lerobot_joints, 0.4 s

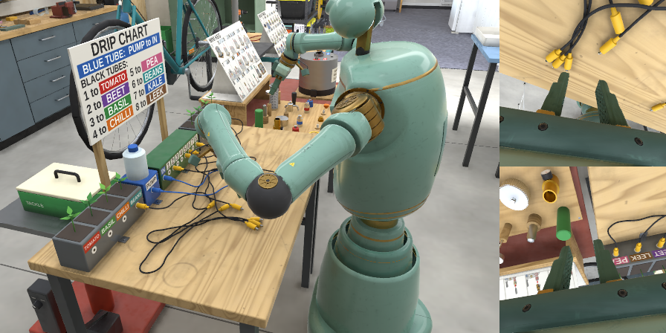R joints 122 86 -102 133 105 -92 76, 456 -360 155, 42 1 -91, 0 100 1, 30. L joints 71 63 -55 120 151 -138 -55, 383 286 95, -30 -10 -95, 29 -96 1, 37. Torso joints 230. Base. Camera 75 1173 692, 26 -83 -49, -96 -29 -2
{"right_j1.pos": 121.7, "right_j2.pos": 85.8, "right_j3.pos": -101.5, "right_j4.pos": 132.6, "right_j5.pos": 105.2, "right_j6.pos": -92.2, "right_j7.pos": 76.0, "right_grip.pos": 27, "left_j1.pos": 70.9, "left_j2.pos": 63.3, "left_j3.pos": -54.6, "left_j4.pos": 120.1, "left_j5.pos": 151.2, "left_j6.pos": -137.7, "left_j7.pos": -55.2, "left_grip.pos": 34, "t1.pos": 230.3, "forward.pos": 0.0, "left.pos": 0.0, "turn_left.pos": 0.0}

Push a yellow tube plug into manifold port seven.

{"right_j1.pos": 121.7, "right_j2.pos": 85.8, "right_j3.pos": -101.5, "right_j4.pos": 132.5, "right_j5.pos": 105.1, "right_j6.pos": -92.2, "right_j7.pos": 76.0, "right_grip.pos": 27, "left_j1.pos": 71.1, "left_j2.pos": 72.4, "left_j3.pos": -60.5, "left_j4.pos": 130.0, "left_j5.pos": 147.0, "left_j6.pos": -137.9, "left_j7.pos": -84.2, "left_grip.pos": 34, "t1.pos": 230.4, "forward.pos": 0.0, "left.pos": 0.0, "turn_left.pos": 0.0}
